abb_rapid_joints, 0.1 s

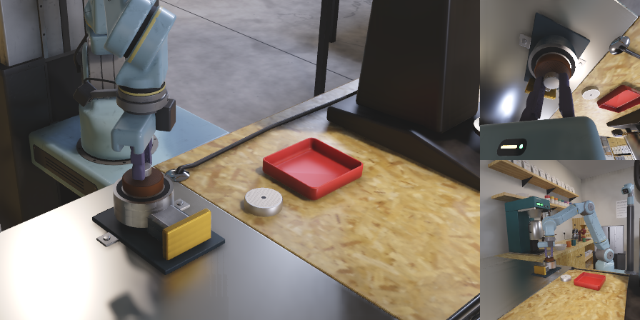R joints 35 20 5 96 -23 75 -85, 470 -251 1019, 0 -1 -100, -57 82 0, 23. Torso joints 440. Camera 1244 -851 1597, -60 62 -51, 70 71 3
MoveAbsJ [34.8,19.8,4.7,96.5,-23.2,75.1,-85.3], vmax, fine, tool0;
g_MoveTo 23.1;
Set_torso [439.8];

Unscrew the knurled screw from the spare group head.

MoveAbsJ [38.9,20.2,9.5,96.1,-25.0,75.8,-109.9], vmax, fine, tool0;
g_MoveTo 13.5;
